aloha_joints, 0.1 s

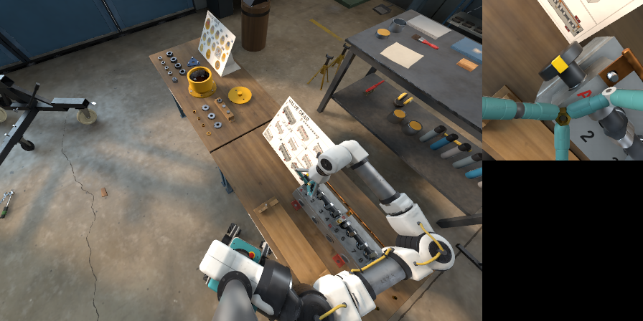R joints 97 45 -85 105 -86 96 -19, 485 -130 167, 0 0 -100, -19 -98 0, 9, tips 0 -10 166, 10 6 167, -10 5 167. Torso joints 312. Base. Camera 91 21 1016, 39 21 -90, 46 -89 -1
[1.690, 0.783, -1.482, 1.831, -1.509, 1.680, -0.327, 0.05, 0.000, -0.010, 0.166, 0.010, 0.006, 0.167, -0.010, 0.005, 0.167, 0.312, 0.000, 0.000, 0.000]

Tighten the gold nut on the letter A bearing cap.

[1.694, 0.782, -1.484, 1.833, -1.507, 1.681, 0.339, 0.00, 0.000, -0.004, 0.163, 0.001, 0.000, 0.162, -0.001, 0.000, 0.162, 0.312, 0.000, 0.000, 0.000]
